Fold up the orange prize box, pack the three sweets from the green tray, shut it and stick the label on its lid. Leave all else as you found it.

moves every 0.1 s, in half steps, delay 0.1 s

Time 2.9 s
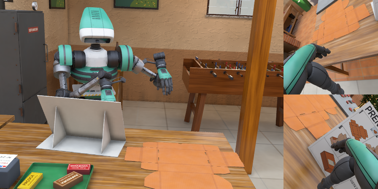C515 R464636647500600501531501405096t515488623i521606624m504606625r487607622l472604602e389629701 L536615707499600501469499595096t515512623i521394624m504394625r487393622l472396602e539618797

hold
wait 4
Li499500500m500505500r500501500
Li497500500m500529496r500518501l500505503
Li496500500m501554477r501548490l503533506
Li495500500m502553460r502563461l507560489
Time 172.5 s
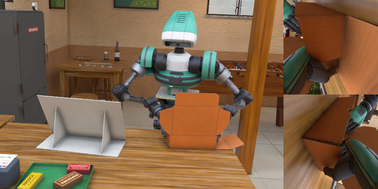C515 R543657636500564424600503502023t515527624i521565625m504565626r488566621l473568609e471629737 L604665627499565424599490490000t515458622i519445624m504448623r487448622l472446609e670629730

R497442551t500494500i500507500m500507500r500507500l500507500
R498444552t500495500
R498466532
R500490508i500502500r500502500
hold
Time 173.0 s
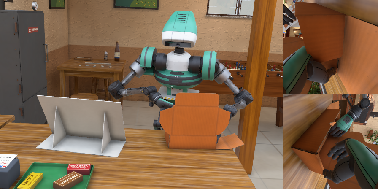C515 R542644648500564423600503502037t515521624i521573625m504573626r488573622l473575609e464626743 L604665627499565424599490490000t515458622i519445624m504448623r487448622l472446609e670629730

hold
hold
hold
R501504496
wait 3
R512500493516504498500 L499510498t501487495i500511495m500503498
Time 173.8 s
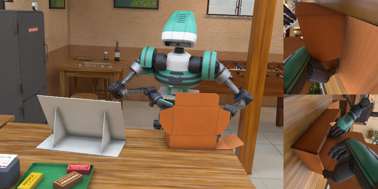C515 R542644647500564423600503502038t515521624i521573625m504573626r488574622l473575609e464626743 L604665627499566424599490490000t515458622i519445624m504448623r487448622l472446609e670629730

R526496489532508496500 L499508498t500499500i500501500m500501500
R534494487536510496500 L500504500t500501500i500499500m500499500r500499500l500499500
R532494487536510495500t500498500i500502500m500502500r500502500l500503500 L502498499
R530494488536510495500t500497500m500503500 L501492502i500499500m500499500r500498500l500498500
R530492490536510495500i500502500r500502500 L500484506r500499500
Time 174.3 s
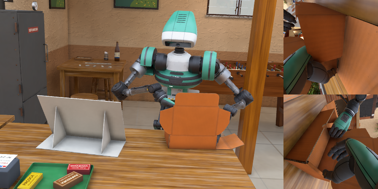C515 R549644645498581442600500496038t515520624i521574625m504573626r488574622l473576609e471624732 L604665627499566425599490490000t516461623i519443625m504447623r487447622l472446609e670629730

R530492490536508495500 L500476515t499506500i500494500m500493500r500492500l500493500e505498509
R530494490536508495500 L499466521i501496500m500493501
R530494490536510495500 L499456533t499512501i501491500m500488501r500491500l500488500
R530496488536510495500t500498500i500502500m500502500r500502500l500502500 L501446543t500506502i501496501m500495502r500494500l500493500
R530502488536510495500t500497500i500503500r500503500l500503500 L506440552503500503500t500509501i501492500m500492501r500491500l500490500
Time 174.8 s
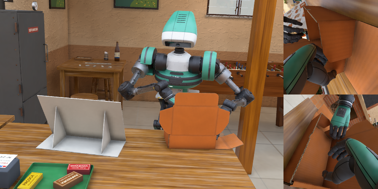C515 R557643644499596473599498487043t515518624i521576625m504576626r488576622l473578609e483619719 L604657632499566425599490490014t515467623i520438625m504439624r487439621l472437609e673627733

R528512490534510495500t500498500i500502500r500502500 L515442554508500508500t500509501i501492500m500492501r500490500l501491500
R521546492526506495500t500497500i500503500m500503500r500503500l500503500 L533462539515502517500e511490541
R511574495514504498500 L550484518521502523500e501502535
R504558499r500502500 L558496507524502527500m500498500l500499500e494510524
L559498503526504528500
